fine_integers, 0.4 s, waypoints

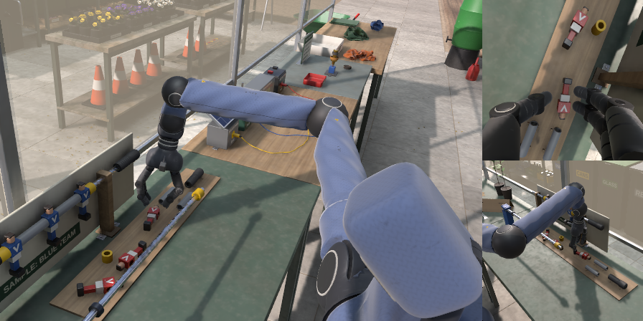R 563 -780 928, 13 17 -98, 99 2 14, 37, tips 0 -31 177, 15 29 178, -15 30 178. Base. Camera 308 392 1739, 0 -88 -48, -99 -6 10
56257,-77950,92763,-21570,-22318,-3362,3746,0,-3059,17680,1517,2915,17784,-1517,2960,17829,0,0,0

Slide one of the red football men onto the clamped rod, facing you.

58990,-77897,90959,-22533,-21759,-83,3778,0,-3084,17687,1517,2950,17826,-1517,2916,17860,-7,0,1
